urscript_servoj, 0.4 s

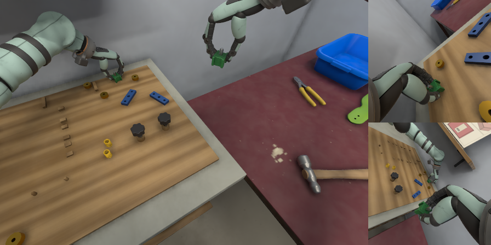R joints 110 62 -60 95 129 -84 25, 565 -75 213, 0 0 -100, 50 87 0, 20, tips 13 22 104, 17 54 105, 4 55 105. L joints 92 50 -61 44 123 -72 -16, 746 246 30, 0 0 -100, -72 70 0, 21, tips 13 -21 104, 18 -54 105, 3 -55 105. Torso joints 124. Base. Head 0 34. Camera 235 0 400, 62 0 -78, 0 -100 0
servoj([1.9208, 1.0781, -1.0537, 1.6530, 2.2443, -1.4599, 0.4409]) # right
rq_move(193) # right
set_thumb([0.013, 0.022, 0.104]) # right
set_index([0.017, 0.054, 0.105]) # right
set_middle([0.004, 0.055, 0.105]) # right
servoj([1.6137, 0.8693, -1.0603, 0.7722, 2.1428, -1.2518, -0.2731]) # left
rq_move(190) # left
set_thumb([0.013, -0.021, 0.104]) # left
set_index([0.018, -0.054, 0.105]) # left
set_middle([0.003, -0.055, 0.105]) # left
set_torso([0.124])
set_base([0.000, 0.000, 0.0000])
set_head([0.0002, 0.6008])

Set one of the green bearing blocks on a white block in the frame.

servoj([1.9263, 1.0748, -1.0537, 1.6444, 2.2495, -1.4656, 0.4401]) # right
rq_move(240) # right
set_thumb([0.015, 0.042, 0.098]) # right
set_index([0.017, 0.039, 0.100]) # right
set_middle([0.004, 0.049, 0.103]) # right
servoj([1.6190, 0.8694, -1.0597, 0.7718, 2.1437, -1.2574, -0.2682]) # left
rq_move(239) # left
set_thumb([0.015, -0.042, 0.098]) # left
set_index([0.017, -0.041, 0.101]) # left
set_middle([0.003, -0.048, 0.103]) # left
set_base([0.000, 0.000, -0.0004])
